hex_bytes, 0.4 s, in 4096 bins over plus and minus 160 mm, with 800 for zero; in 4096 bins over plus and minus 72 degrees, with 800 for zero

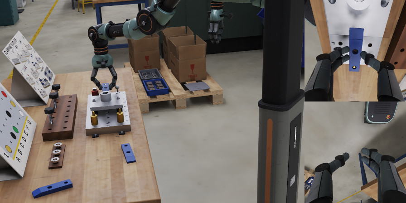R 283 529 2102, 0 100 -1, -55 0 -84, 28, tips 0 -23 145, 12 22 146, -12 22 146. L -244 630 1799, 1 100 0, -99 1 -11, 24, tips 0 21 145, 12 -21 146, -12 -21 146. Base. Camera 692, -2 37 93, 100 6 0

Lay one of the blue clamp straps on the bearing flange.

800800800800800800C658008008008008008008008008007FC7FA83F800800800ED9800800800800800800800800800800800800
